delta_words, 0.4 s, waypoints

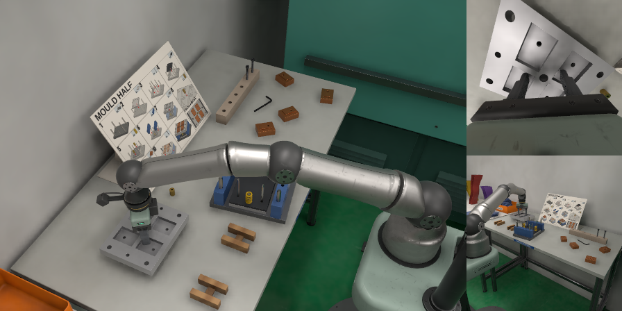R -243 1078 766, 0 100 0, -18 0 98, 60. Base. Camera 1991, 0 72 70, 100 0 0

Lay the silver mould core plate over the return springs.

R near 1 tipaway 0 close 23 B500500500
